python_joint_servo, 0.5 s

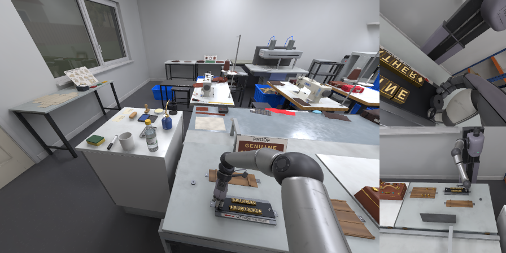R joints 108 20 25 75 -16 -72 -146, 451 -141 40, 1 0 -100, -90 44 -1, 30, tips 12 18 104, 20 60 105, 5 61 105, -8 34 55. Torso joints 809. Base. Camera 140 -2 670, 82 0 -57, 0 -100 0
arm.servo_j([1.892, 0.349, 0.430, 1.307, -0.277, -1.257, -2.543])
arm.gripper.move(0.030)
arm.move_thumb(0.012, 0.018, 0.104)
arm.move_index(0.020, 0.060, 0.105)
arm.move_middle(0.005, 0.061, 0.105)
arm.move_ring(-0.008, 0.034, 0.055)
torso.move(0.809)
base.move(0.000, 0.000, 0.000)

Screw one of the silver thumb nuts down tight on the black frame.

arm.servo_j([1.873, 0.238, 0.444, 1.262, -0.449, -1.386, -2.813])
